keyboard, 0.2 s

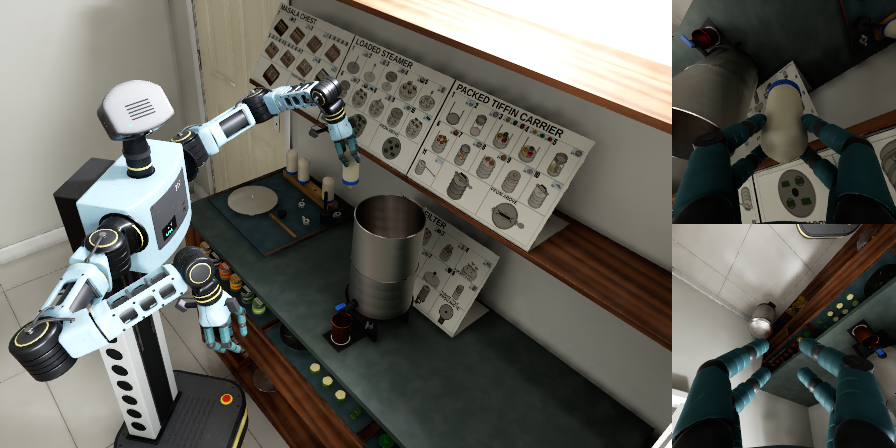R -191 959 779, 28 96 -5, 18 0 98, 30, tips 18 -23 131, 19 23 131, -19 23 131, -19 -24 131. L 83 833 1382, 38 93 1, -2 0 100, 33, tips 19 25 130, 19 -25 131, -19 -23 130, -19 23 130. Base. Camera 1317, 3 62 78, 100 -5 0

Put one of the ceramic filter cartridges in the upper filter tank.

R> x1 L> d23 r30 s33 e3 x15
